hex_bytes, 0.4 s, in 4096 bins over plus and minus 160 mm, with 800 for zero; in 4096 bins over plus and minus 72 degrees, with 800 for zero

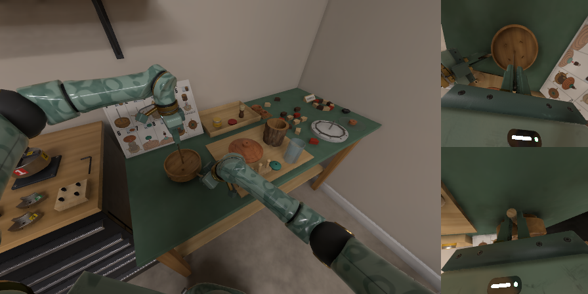R -69 519 353, -52 78 36, -56 1 -83, 12. L -166 366 420, 1 100 0, -52 0 85, 8. Base. Camera 554, 0 70 72, 100 0 0

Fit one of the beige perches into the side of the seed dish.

7B77FC83C8077FE7F9FF8800800800800800800FFF800800800
